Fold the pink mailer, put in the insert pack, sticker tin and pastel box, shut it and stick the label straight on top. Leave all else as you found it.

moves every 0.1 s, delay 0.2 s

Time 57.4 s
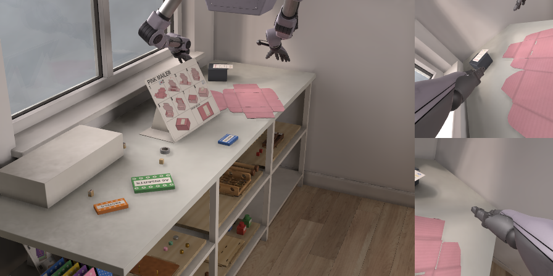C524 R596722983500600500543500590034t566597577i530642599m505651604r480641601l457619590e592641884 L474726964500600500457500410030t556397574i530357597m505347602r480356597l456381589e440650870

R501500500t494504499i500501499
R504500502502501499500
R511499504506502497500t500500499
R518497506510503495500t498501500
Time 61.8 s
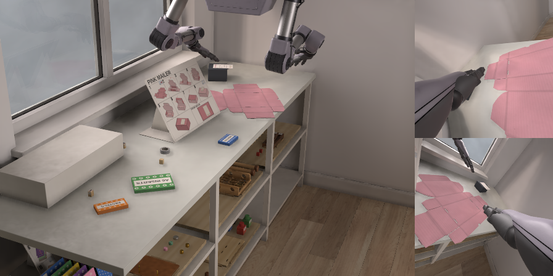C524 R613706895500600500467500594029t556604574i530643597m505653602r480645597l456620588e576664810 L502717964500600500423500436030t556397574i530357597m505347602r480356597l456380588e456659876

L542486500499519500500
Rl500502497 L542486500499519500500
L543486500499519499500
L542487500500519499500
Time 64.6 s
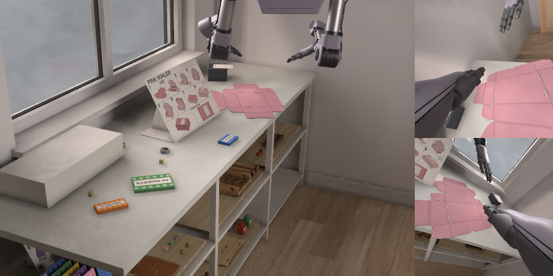C524 R627706927500600500423501564029t556604574i530643597m505653602r480645597l456620588e641664837 L526706947500600501423501436030t556397574i530357597m505347602r480356597l457382590e525665855

B518440588
B519438591
B519438591
B518439590
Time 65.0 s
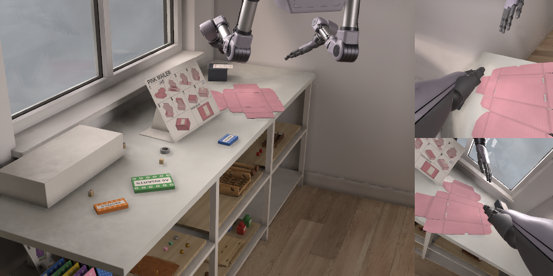C524 R628707943500600499410501543029t556604574i530643597m505653602r480645597l456620588e664664860 L524706938500600501442501419030t556397574i530357597m505347602r480356597l456381589e546665848

B519438591
B519438592
B518440588
B518440589
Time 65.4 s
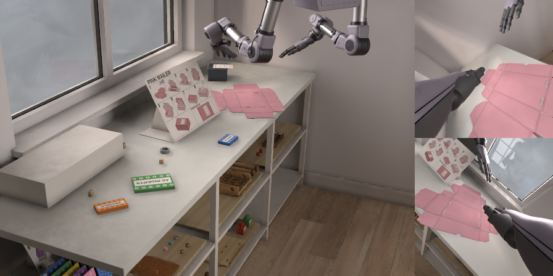C524 R624707960501600500402501519029t556604574i530643597m505653602r480645597l456620588e680664889 L525706929500600501464501407030t556397574i530357597m505347602r480356597l456381589e569665847

B517442585
B517443582
B516445580
B516447578
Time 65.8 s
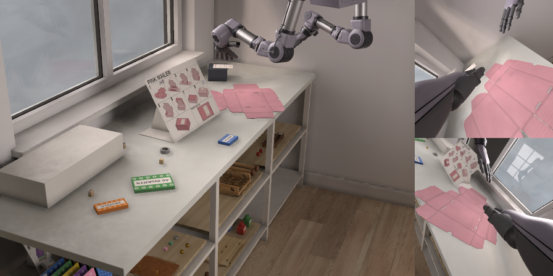C524 R616706975501600500400501494029t556604574i530643597m505653602r480645597l456620588e688664919 L528706920500600501489501401030t556397574i530357597m505347602r480356597l456380589e591665852

B514451573
B514452570
B512456564
B511458561
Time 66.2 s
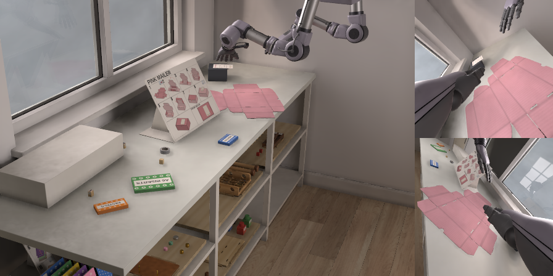C524 R606706986501600500404501472029t556604574i530643597m505653602r480645597l456620588e689664947 L533706913500600501510501401030t556397574i530357597m505347602r480356597l456380589e608665860

B510462555
B509465551
B508470545
B507473539
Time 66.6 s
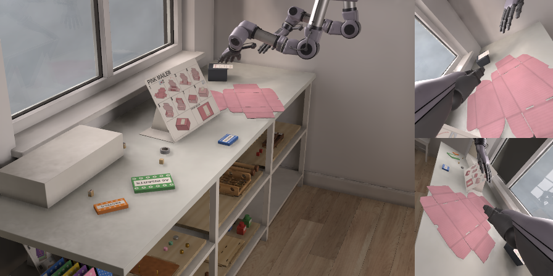C524 R598707993501600500410501457029t556604574i530643597m505653602r480645597l456620588e686664967 L537706909500600501527501404030t556397574i530357597m505347602r480356597l456380588e620665869

B506477533
B505481527
B503486521
B502491514
